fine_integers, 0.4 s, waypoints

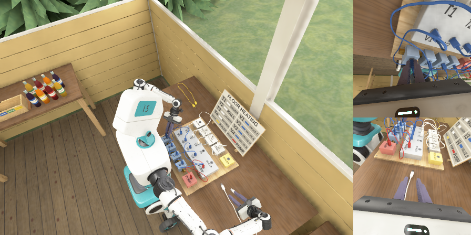R 403 -392 88, -3 76 -65, 100 5 1, 30. L 246 197 88, -56 -32 -76, 50 -87 0, 12. Base. Camera 28 -599 1383, 22 56 -80, 88 -46 -8
40256,-39226,8850,-16572,-17450,-7759,2978,24630,19659,8798,26962,7233,-9902,1178,0,0,0

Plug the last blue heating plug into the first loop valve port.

40354,-39145,8853,-16564,-17480,-7731,2978,24630,19659,7398,27044,7286,-9800,0,4,-11,-5
